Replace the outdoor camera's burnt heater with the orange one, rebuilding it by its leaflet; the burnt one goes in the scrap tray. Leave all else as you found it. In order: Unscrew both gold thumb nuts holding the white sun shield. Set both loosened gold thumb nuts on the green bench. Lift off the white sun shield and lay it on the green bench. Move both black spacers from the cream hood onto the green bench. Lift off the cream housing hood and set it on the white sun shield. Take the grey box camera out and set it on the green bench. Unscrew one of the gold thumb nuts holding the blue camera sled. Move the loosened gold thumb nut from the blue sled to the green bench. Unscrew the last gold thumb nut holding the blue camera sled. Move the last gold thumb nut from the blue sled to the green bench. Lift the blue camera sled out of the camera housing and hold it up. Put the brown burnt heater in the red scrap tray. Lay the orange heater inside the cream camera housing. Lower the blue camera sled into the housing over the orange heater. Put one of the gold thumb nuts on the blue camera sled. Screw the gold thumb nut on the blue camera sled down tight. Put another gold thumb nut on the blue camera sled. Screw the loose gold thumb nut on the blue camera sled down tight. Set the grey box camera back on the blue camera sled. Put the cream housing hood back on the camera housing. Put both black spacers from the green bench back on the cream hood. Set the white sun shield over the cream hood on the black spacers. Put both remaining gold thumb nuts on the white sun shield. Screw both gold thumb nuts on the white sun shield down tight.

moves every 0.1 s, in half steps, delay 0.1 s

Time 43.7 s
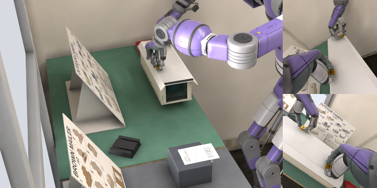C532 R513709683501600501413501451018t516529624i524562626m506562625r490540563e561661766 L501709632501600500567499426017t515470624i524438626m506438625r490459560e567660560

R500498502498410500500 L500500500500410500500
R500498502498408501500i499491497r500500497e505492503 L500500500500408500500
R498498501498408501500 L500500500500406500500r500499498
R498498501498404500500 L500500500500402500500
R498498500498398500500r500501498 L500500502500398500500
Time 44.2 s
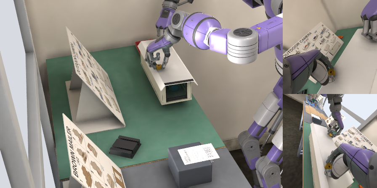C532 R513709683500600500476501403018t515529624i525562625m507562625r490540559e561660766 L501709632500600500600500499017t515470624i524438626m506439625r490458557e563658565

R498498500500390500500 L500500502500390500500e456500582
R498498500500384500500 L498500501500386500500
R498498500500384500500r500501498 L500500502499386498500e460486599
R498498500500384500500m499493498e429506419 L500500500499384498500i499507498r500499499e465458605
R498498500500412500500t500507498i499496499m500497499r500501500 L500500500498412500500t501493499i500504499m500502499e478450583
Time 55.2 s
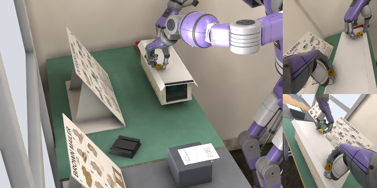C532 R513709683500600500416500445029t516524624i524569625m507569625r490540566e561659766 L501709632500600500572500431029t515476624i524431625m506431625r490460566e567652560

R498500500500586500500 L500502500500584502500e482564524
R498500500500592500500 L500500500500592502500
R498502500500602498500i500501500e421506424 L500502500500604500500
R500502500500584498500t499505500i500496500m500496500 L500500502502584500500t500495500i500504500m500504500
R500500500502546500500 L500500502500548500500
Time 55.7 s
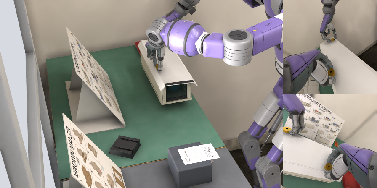C532 R512709683500600499404500528028t515525624i524568625m507568625r490540566e546661752 L501709632501600501494501400028t515475624i524432625m506432625r490460566e560663572

R502500500502516500500t500505500m500496500 L500498500498516501500i500504500m500504500
R502500500502506499500t500499500i500496500m500496500 L502498500498506501500t500496500i500504500m500504500
R500500500500504498500t500499500i500496500m500496500 L500500500500504500500t500501500i500499500m500504500
R498500500500504500500t500501500i500501500m499500500 L498502500500504500500t501497500i499500500m500501500
R500500500500474500500t501507499i499499500m499498499r500500499 L500502498498474500500t501492498i499503499m500502499r500500498
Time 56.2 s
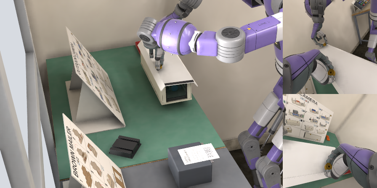C532 R512709683500600500407500536021t515527625i524563625m507564625r490540566e544661750 L501709632500600501485501401021t515472624i524435625m506436625r490460566e558663575

R502500499500428500500t501513497i499497499m500496498r500500497 L500500498498428500500t501486496i499506498m500504497r500500497
R502500500500402500500t501515495i499494498m500494497 L500500498500402500500t501489497m500504498e545480424
R500500502500402502500t500513496m500494497r500500497 L502498500502402500500t502489497i499507498m500505498r500500497
R498498501500406500500t499513496i499494498m500492497r500500497 L500498500502406500500r500500497
R500498502500410500500 L500500502502412500500t503488497i499508498m499506498
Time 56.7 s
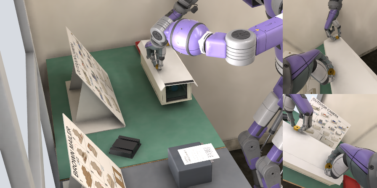C532 R513709683501600501407501464017t517531624i524562625m506564624r490540562e559659764 L501709632501600500556500417018t514469624i524435625m507437625r490459562e567658560

R500498502498412500500t498513497i499495499r500500497 L500498502500414500500r500500497
R498500501498412500500 L500498502500412500500
R498498501498410501500r500501497 L500500502500410500500r500499497
R498498501498406501500e489498493 L500498502502406500500
R496500499498402500500 L498500501500402500500
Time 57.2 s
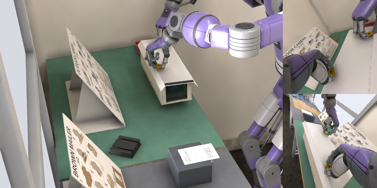C532 R513709684500600501452501412017t517531624i523562625m507564625r490541558e563659767 L501709632500600500596500473017t514469624i524436625m506438624r490459558e565652563

R496500499498396500500t497513496r500501498 L498500501500394500500t504487496i498507498r500499499
R498500500498392500500 L498500501500390500500
R498500500498386500500e430508438 L498500500498384500500e455504594
R497500497500384500500 L498500500499384498500m500503499r499499499e459502601
R497498497500382500500 L498500500499384498500e467482605
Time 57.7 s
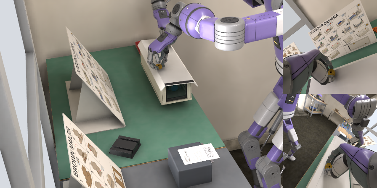C532 R513709684500600500543500410017t516531624i523562625m507564625r490542556e548661754 L501709632500600501578500562017t513470624i524437625m506439624r490458557e555653583

R499498498500408500500 L498500500499410498500e478472585
R499498496500456498500 L498498500498456500500
Rt496513496m499493498r500501500
R499498496500498500500
hold
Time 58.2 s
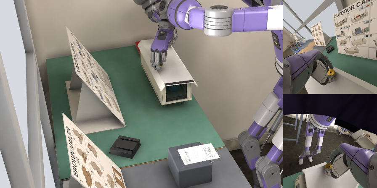C532 R513709684500600500582500442017t516531625i523562625m506563625r490543556e541661746 L501709632499600500538500592017t513470624i524437625m505438624r489457556e552650593

R500500500500500500500 L500500500500500500500
Lt506486496
R499500498
hold
L499500498
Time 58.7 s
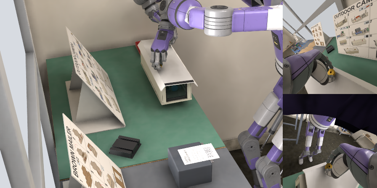C532 R513709684500600500582500442017t515531624i523562625m506564625r490543556e541661746 L501709632499600500538501592017t514470624i524436625m505438624r489457556e552650593

Rt498507498i500497499m500496498 Lt503492498i499504499m500502499
R499500496500502500500t500501500i500499500m500499500 L497500497500502498500t500499500i500501500m500501500
R499500496500504500500t500499500i500501500m500501500 Lt500501500i500499500m500499500
R499500496500506500500t500499500i500502500m500502500 L498500500501504496500t500501500i500498500m500498500
R499500498500524500500t499499500i500503500m500503500 L498500500501524496500t501501500i500497500m500497500
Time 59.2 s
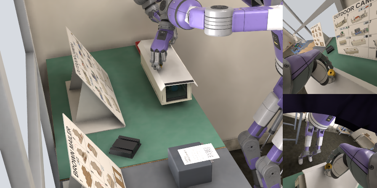C532 R513709684500600500580500440021t516528625i524563625m506565625r490543556e541661746 L501709632500600500540500592021t513472624i524435625m505437625r489457556e552650593

R498500500500564500500t499498500i500503500m500503500 L498500500502564499500t501502500i500497500m500497500
R500500500500598500500t499496499i500505500m500503500r500499503 L500500498502598500500t501502500m500497500e526480416
R502500500500612500500i500505500r500499505 L504500499500610500500t500502499
R502500500500612502500t500498500i500503500r500499505 L504500499500612500500
R500500500498612501500r500499506e566482559 L500500500500612500500m500499500r500501502e543502414
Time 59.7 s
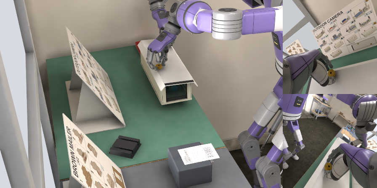C532 R512709684500600501504501400030t515524624i524570625m506569625r490542561e555660761 L501709632500600500596500527028t514475624i524433625m505433625r489457556e559647574

R500498498498604500500i500499500r500499505 L500500500502606500500t501500500i500499500m500498500r500501505
R500498500498598500500r500499504 L500500500502600500500r501503507e536502443
R502500500498594500500 L500500498502596500500t501500501m501499501r501502507e531496456
R500500498498586500500 L500500500502586500500
R500500500500584500500 L500500500502584500500i500499500r500500503
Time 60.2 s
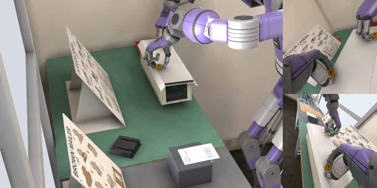C532 R513709683501600500429500430030t515524625i524569625m506569625r490540566e564658768 L501709632500600500584500446029t515476624i524432625m506431626r490460565e567647561

R498498500500582500500 L498500500502580500500
R498498500500584502500 L496498499502584500500
R498500500500584502500 L498500500500584500500m500499500e483572521
R498500500500588500500 L500500500500588500500e474580539
R498502500500600498500 L500504500500598500500
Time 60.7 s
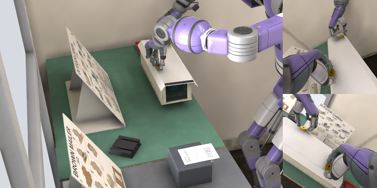C532 R513709684500600499400500490030t515524625i524569625m506569625r490540566e554659761 L501708632501600500532500405030t515476625i524431625m506431626r490460566e564661564

R498500500500594498500t500506500i500496500m501495500e427504425 L500502500502594500500t500495500i500503501m500506500
R500500500502558500500 L500500502500560502500t500494500i500504501
R500500500502524500500t500506500i500496500m500495500 L500500500498524501500i500505500m500506500
R502500500502508500500t500501499i500496500m500494500 L502498500498508501500t500499500i500507500m500506500
R500500500500504498500i500496500m500494500 L502500500500504500500i500507499m500501499
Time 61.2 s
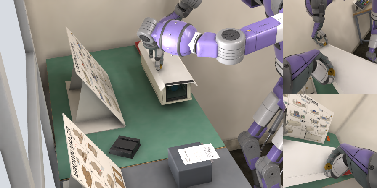C532 R513708683499600500406500535021t515528625i524564625m506564626r490540566e544660750 L501709632500600501487501401021t514472625i524436626m506437626r490460566e559664574

R498502500500504498500i500495500m500499499 L498500500500504500500t501500499i500507499
R500502500500486500500t501508498i500499499m500498498 L499500498500486500500t501492498i500502499m500503498
R502502499500442500500t502514497i499499499m499496498r500500498 L499500498498442500500t501487497i499504498m500507498r500500497
R502500500500408500500t502516497i499497499m499494498r500500497 L500500498498406500500t501488498m500506499e543484424
R502498500500398500500i499495499 L500500500500396500500t501489497i498506498m499506498r500500497
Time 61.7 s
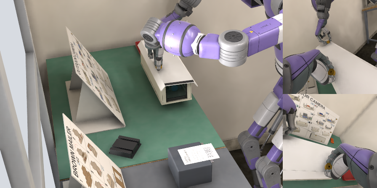C532 R513709684500600500400500493018t516530624i524564626m506562625r490541563e551660758 L501709632500600499529499404018t515471624i524437625m507438626r490460563e563663566

R500500500500402500500t500515496i499493498m500493497r500500497 L500500500502400500500t501488497i498507498m499507498r500500497
R498500500498408500500t499514496i499492497r500500497 L500500500502408500500t502486496i498508498m499508497
R500500500498410500500 L502500500502412500500t502485496r500500497
R500500500498412500500t499514496r500500497 L500500500500412500500m500507497r500499497
R498500500500408502500e505492503 L500500500500408500500
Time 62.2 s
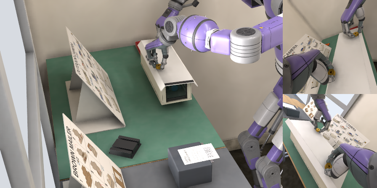C532 R513709684501600500436501423018t516530624i524563625m506562625r490541559e563659768 L501709632500600500589500455017t515470624i523437626m506439625r490459559e567656559

R498500500500408502500 L500500500500408500500r500499498
R500500500500404502500t499514496r500501498 L500500500500404500500
R500500498500396500500 L500500502500396500500r500499498
R500500498500394500500 L498500501500394500500
R500500498500388500500t498514496r500501499e432508441 L498500500500388498500e456504588
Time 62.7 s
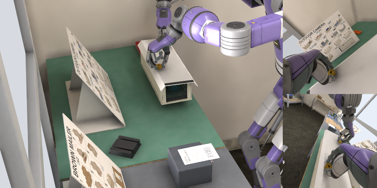C532 R512709684500600500509500400018t516530625i524563625m506562625r490542557e556659762 L501709632500600501595500532017t514471625i523438626m506439625r490458556e559655572

R500500498500380500500 L498500500500382498500e458500601
R500500498500382498500 L500500502499382498500e464476607
R500500498502402499500t499508498i499496499m500496499 L500500502498404500500t501491498i500504499m500504499e476462591
R500498498502448499500t500501500i500499500m500499500 L500500500498450500500t501499500i500501500m500501500
R500498498502484500500t500499500i500501500m500501500 L500500500t501501500i500499500m500499500
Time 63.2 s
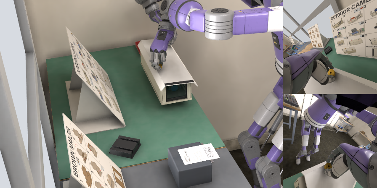C532 R512708683500600499581499441019t516529625i524564625m506562626r490542556e541660746 L501709632500600500539500592019t513473625i524438626m506438626r490458556e552651593

R502500500502502500500t500498500i500501500m500502500 L500500500500502498500t501501500i500498500m500499500
R502500500502524500500t500498500i500502500m500503500 L500500500500524498500t501501500i500497500m500498500
R501502502502564499500t500498500i500503500m500503500 L498500500500566500500t501502500i500497500m500497500e515482446
R502502500500598500500t500497500i500503500m500504500 L500500500500598500500t501504500i500494500m500494500r500501503
R502500500500610500500m500504500r500499501 L502500500500610500500i500496500r500501505e534484407
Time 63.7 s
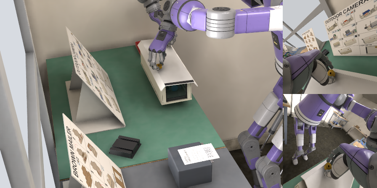C532 R512709683500600500543500410027t516525625i524568625m506567625r490542556e548660754 L501709632500600500579500562029t514476625i524432626m506433626r490458558e554648584

R500498500500614500500r500499505 L502500500502612500500t501501500r500501505
R500498500498606500500t499499500r500499505 L502500500502606500500t501499500r500501506e543498414
R500500500498602500500i500501500r500499506 L500500498502602500500r500501505
R502500500500596500500r500499505 L500500498500598500500
R502500500500592500500 L500500500500592498500r500500502e529500457
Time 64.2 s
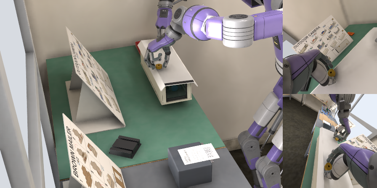C532 R513709684500600501454501411030t515524625i524569625m506569625r490540564e562658767 L501709632500600499597500475030t515476625i524431626m506431626r490460565e565648564

R500500500500588500500r500500502e511494507 L498500500502588499500e521494470
R498500500500584500500r500500501 L498498500504584501500
R498498500500582502500 L498498500502582500500
R499500498498582501500 L498502500502580500500
R498500500498586501500 L498500501502584500500e486574517
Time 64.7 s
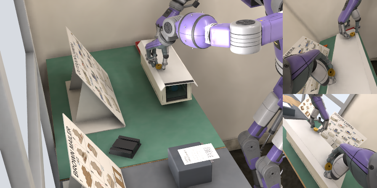C532 R513709683500600500409500459030t515524625i524569625m506569625r490540566e560658765 L501708632500600500560500420030t515476625i524431626m506431626r490460566e567652560

R498500500500588500500 L498500500500586500500e475582537
R498500500500598498500 L500502498500598500500
R498500500500596498500t500506500i500496500m500496500 L500502500500598500500t500494500i500505500m500505500
R500500500502564500500t500507500i500495500m500495500 L500500502501564502500t500493500i500506500m500506500
R502500500502526500500t500507500i500495500m500495500 L500500502500524502500t500493500i500506500m500506500
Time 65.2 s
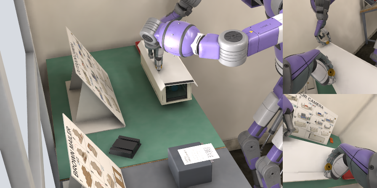C532 R512709683500600499405500532024t515527625i524566625m506566626r490540566e545661751 L501709632501600501490501401022t515472625i524435626m506435626r490460566e559665573

R502500500t500501499i500495500m500495500 L500500498498508501500t500499499i500507499m500506499
R500502500500504498500i500495500m500497500 L500500500498506500500t500496499i500503499m500502499
R498502500500504498500i499495500m500499499 L500500500498504500500t501490497i499504498m500504498r500500499
R500500500500490500500t500507499i499499500m500498499 L499500498500490500500t501484495i499505498m500505497r500500497
R502500500500448500500t501513497i499498499m500496498r500500498 L500500498500446500500t501483495i499507498m500506497
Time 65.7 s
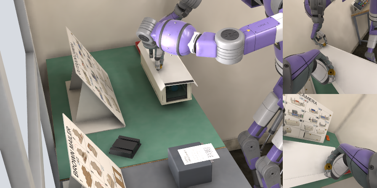C532 R512709683500600499406500534020t515528624i524561626m506564625r490540566e545661750 L501709632500600501488501401018t515470624i524437625m506437625r490460565e559664574

R502500500500410500500t501514497m500495498r500500497e565486571 L500500500498408500500m500507497r500500497e543486424
R502500500500396500500t500513497i499496498m500494498 L500498500500398500500i498508498r500500497
R500500502500400500500t499513497i499494498r500500497 L500498500500402500500t502486496
R498500501500406500500t499514496i499493497m500492497r500500497 L500498500502408500500r500500497
R498500501498408500500i499493498 L500500502502408500500
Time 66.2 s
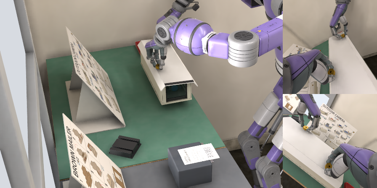C532 R513709683501600501411501454017t516531625i524562625m506563625r490540561e560659766 L501709632500600500565500424017t514469624i525437626m506437625r490460560e567659559

R500500502498410501500r500500497 L498500501500410500500t503486496r500499497
R498500501498408501500 L498498501500406500500
R498500500498408501500r500501497 L498498500500406500500
R498498500498402500500e475498484 L498500500500402500500t503485496r500499498
R498500500498396500500 L498500500500398500500
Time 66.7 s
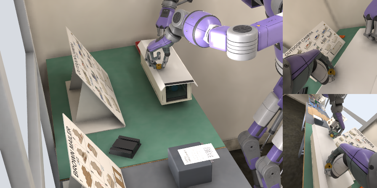C532 R513709684500600500481500402017t516531624i524562625m506563625r490541557e561659766 L501709632500600501600500504017t515470624i524438625m506438625r490458556e564655564

R496500499498392500500r500501499 L498500500500392500500
R498500500500386500500 L498500500500384498500e453504594
R499500498500386500500 L498500500499384498500e458498601
R499498498500380500500t498514496r500501499 L498500500499380498500e464474609
R499498498500402500500 L498500500499402498500e476460591
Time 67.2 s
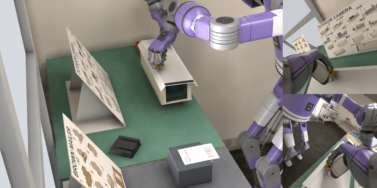C532 R513709684500600499566500425017t516531625i524562625m506563625r490542556e545661751 L501709632500600501558499581017t514470625i524438625m506438625r490458556e553654587

R499498498500448498500 L500498500498446500500
hold
R499498496502496500500 Lt505484495m500505498r500499500
hold
hold
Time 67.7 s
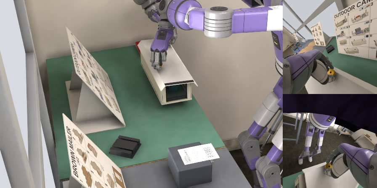C532 R513708684500600500582500443017t516530625i524562625m506563625r490543555e541661746 L501708632500600500538500593017t515469624i524438625m506438625r490457556e552651593

R500500500
hold
Rt497514495
hold
Rt498509498i500496499m500495499 Lt503490498i499505499m500504499
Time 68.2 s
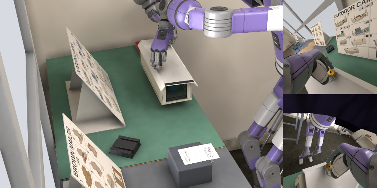C532 R513709684500600500582500443017t515530624i524562625m506563625r490543555e541661746 L501708632500600500538500593017t515470624i524438625m506438625r490457556e552651593

R499500498500504500500t500502500i500499500m500499500 L499500498500502500500t501498500i500501500m500501500
Rt501499500i500501500m500501500 L499500498500504498500t500501500i500499500m500499500e500488502
R499500498500506500500t501499500i499502500 L498500500500504498500t500501500i500498500m500498500e501480502
R499500498500518500500t500499500i500502500m500502500 L498500500500516500500t500501500i500498500m500497500e504480491
R500500500500556500500t500498500i500503500m500503500 L498500500500556500500t500501500i500497500m500497500
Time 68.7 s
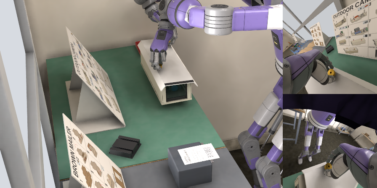C532 R512708683500600500575500434022t516528625i524565626m506565626r490543555e542661747 L501708632500600500547500588023t514473625i524436626m506435625r490457556e552648593

R500500500500592500500t499495500i500505500m500505500r500499503 L500502498500592500500t501504500i500495500m500495500r500501502
R502500500500612500500t499496500i500505500m500503500r500498506 L502500499500612500500t501504499m500497500r500502506
R502500500500614500500t499498500r500497506e573486573 L502500499502614500500i499497500r500503507
R500498500498612500500i500501500r500499506 L502500500502612500500t500500499r500502506
R500498500498608500500r500500505 L502500500502608500500r500501504e544504420
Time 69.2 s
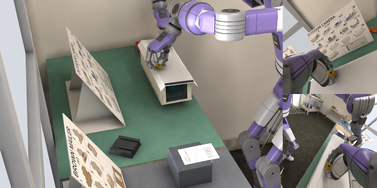C532 R512709684500600501497501400030t515524625i524570626m506569626r490540562e557659763 L501709632501600500598499521031t515477624i524431626m506431625r490460563e560647571

R500500500498598501500i500499500 L500498500502600500500r500500503
R502500500498594501500r500500502 L500498500502594500500
R502500499500590500500 L500500500502590500500
R500500498500586498500 L498500500502586500500
R498498500500584500500 L498500500502584500500
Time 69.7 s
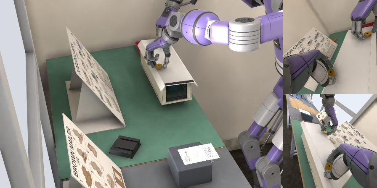C532 R513709684501600501425501433030t515524625i524569626m506569626r490540566e563658768 L501708632501600500582499442030t515476624i523431626m506431625r490460566e567649560

R498500500498584501500 L498500500502584500500
R498500500500586502500e453500466 L498500500501586502500e486568517
R498500500500590500500 L500500500500590500500e475578537
R496498499500598500500 L500504500500598500500
R498500500500596500500t500506500i500495500m500495500 L500500500500596500500t500497501i500505500m500504500
